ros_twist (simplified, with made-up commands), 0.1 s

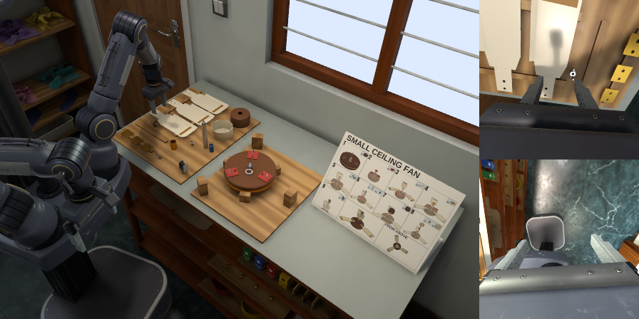R 395 -206 400, 0 0 -100, 0 -100 0, 110. L 39 592 99, 1 -1 -100, -22 -98 1, 54. Base. Camera 948 -627 1201, -29 66 -69, 92 39 -1

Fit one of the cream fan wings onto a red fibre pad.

right_twist: {linear: {x: 0.000, y: 0.000, z: 0.000}, angular: {x: 0.00, y: 0.00, z: 0.00}}
right_gripper: {position: 0.110}
left_twist: {linear: {x: -0.115, y: 0.093, z: -0.057}, angular: {x: 0.01, y: 0.01, z: -0.14}}
left_gripper: {position: 0.054}
cmd_vel: {linear: {x: 0.000, y: 0.000}, angular: {z: 0.00}}
